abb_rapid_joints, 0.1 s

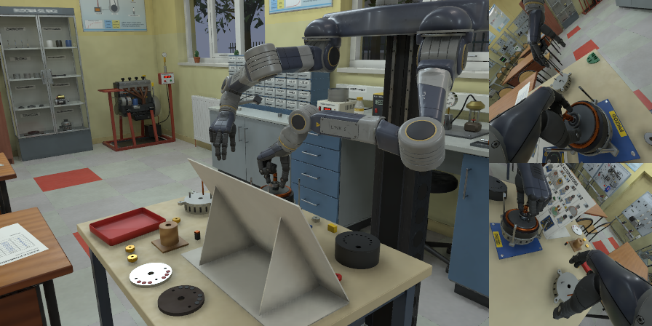R joints -8 88 111 108 -56 -99 -139, 384 -349 1011, 0 0 -100, 82 57 0, 93, tips 15 -7 124, 24 101 125, 6 101 126, -10 40 66, -22 39 59. L joints 19 55 -89 94 60 -55 -8, 377 -105 967, -1 -3 -100, -17 99 -3, 23, tips 15 -20 124, 15 -72 125, 7 -44 68, -10 -41 59, -22 -40 54. Torso joints 698. Base. Camera 1115 777 1360, -56 -78 -28, -81 59 -3
T_ROB_R: MoveAbsJ [-7.7,87.5,110.6,107.7,-56.3,-99.3,-138.9], vmax, fine, tool0;
T_ROB_R: g_MoveTo 93.0;
T_ROB_R: Set_thumb [15.2,-7.1,124.3];
T_ROB_R: Set_index [24.0,101.1,125.1];
T_ROB_R: Set_middle [6.5,100.6,125.7];
T_ROB_R: Set_ring [-10.2,39.9,65.9];
T_ROB_R: Set_little [-21.5,38.7,59.3];
T_ROB_L: MoveAbsJ [19.0,54.7,-89.3,94.2,60.1,-54.6,-7.7], vmax, fine, tool0;
T_ROB_L: g_MoveTo 22.8;
T_ROB_L: Set_thumb [14.5,-20.1,124.3];
T_ROB_L: Set_index [15.0,-72.2,125.1];
T_ROB_L: Set_middle [6.8,-43.8,67.7];
T_ROB_L: Set_ring [-9.8,-41.0,59.5];
T_ROB_L: Set_little [-21.7,-40.3,53.8];
Set_torso [698.2];
Set_base [0.0,0.0,0.0];

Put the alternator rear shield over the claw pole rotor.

T_ROB_R: g_MoveTo 93.1;
T_ROB_R: Set_thumb [15.3,-7.2,124.3];
T_ROB_R: Set_index [23.9,100.6,125.6];
T_ROB_R: Set_middle [6.6,100.8,125.7];
T_ROB_R: Set_ring [-10.3,40.1,65.4];
T_ROB_R: Set_little [-21.3,38.6,59.2];
T_ROB_L: MoveAbsJ [18.9,54.9,-89.1,94.4,60.2,-54.9,-7.5], vmax, fine, tool0;
T_ROB_L: g_MoveTo 23.8;
T_ROB_L: Set_thumb [14.6,-19.8,124.4];
T_ROB_L: Set_index [15.0,-73.5,125.1];
T_ROB_L: Set_middle [5.8,-43.8,73.7];
T_ROB_L: Set_ring [-9.8,-41.1,63.6];
T_ROB_L: Set_little [-22.0,-40.0,55.8];
